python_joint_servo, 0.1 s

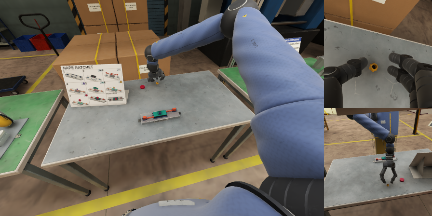R joints 106 21 -126 86 -56 -23 -123, 1032 -176 53, 61 -19 -77, 3 -96 27, 42, tips 0 -33 176, 15 32 178, -15 32 179. Torso joints 654. Base. Camera 137 -22 621, 68 -15 -72, -22 -98 0
arm.servo_j([1.854, 0.374, -2.199, 1.501, -0.969, -0.393, -2.148])
arm.gripper.move(0.042)
arm.move_thumb(0.000, -0.033, 0.176)
arm.move_index(0.015, 0.032, 0.178)
arm.move_middle(-0.015, 0.032, 0.179)
torso.move(0.654)
base.move(0.000, 0.000, 0.000)

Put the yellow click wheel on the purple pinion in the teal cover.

arm.servo_j([1.841, 0.369, -2.202, 1.489, -0.959, -0.397, -2.153])
arm.gripper.move(0.031)
arm.move_thumb(0.000, -0.028, 0.176)
arm.move_index(0.015, 0.026, 0.177)
arm.move_middle(-0.015, 0.026, 0.178)
